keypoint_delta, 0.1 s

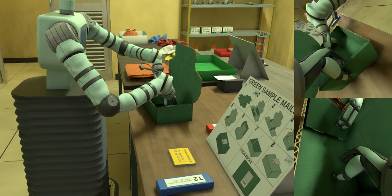R 112 549 1277, 1 100 0, 49 -1 87, 44, tips 12 10 104, 18 67 105, 3 67 105. L 61 506 1410, 0 100 1, -30 0 95, 29, tips 13 -17 104, 17 -55 104, 4 -62 104. Base. Camera 564, 0 35 94, 100 0 0

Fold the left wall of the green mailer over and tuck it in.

R500508499496499495501500503t502499501i500501500m500501501 L502512498503499486495499514t500491499i501497501m500499501 B500500500
